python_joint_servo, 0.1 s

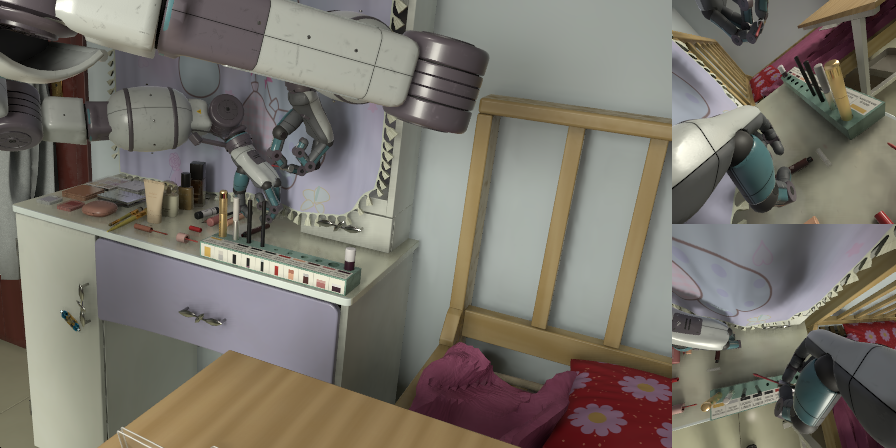R joints 95 47 -80 110 70 -91 96, 646 -145 199, -39 29 -88, 72 -49 -48, 0, tips 24 44 133, 27 70 135, 9 56 78. L joints 70 22 -54 73 -100 70 121, 758 1 33, 1 -2 -100, 1 100 -2, 12, tips 24 -34 133, 26 -79 135, 8 -54 93. Torso joints 487. Base. Camera -440 -879 551, 82 46 -33, 51 -86 8
right.servo_j([1.655, 0.827, -1.393, 1.921, 1.218, -1.597, 1.679])
right.gripper.move(0.000)
right.move_thumb(0.024, 0.044, 0.133)
right.move_index(0.027, 0.070, 0.135)
right.move_middle(0.009, 0.056, 0.078)
left.servo_j([1.226, 0.392, -0.941, 1.278, -1.739, 1.222, 2.118])
left.gripper.move(0.012)
left.move_thumb(0.024, -0.034, 0.133)
left.move_index(0.026, -0.079, 0.135)
left.move_middle(0.008, -0.054, 0.093)
torso.move(0.487)
base.move(0.000, 0.000, 0.000)

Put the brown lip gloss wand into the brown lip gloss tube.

right.move_thumb(0.026, 0.051, 0.130)
right.move_index(0.028, 0.063, 0.131)
left.servo_j([1.232, 0.390, -0.949, 1.268, -1.762, 1.220, 2.159])
left.gripper.move(0.010)
left.move_thumb(0.024, -0.036, 0.132)
left.move_index(0.026, -0.076, 0.134)
left.move_middle(0.008, -0.054, 0.092)
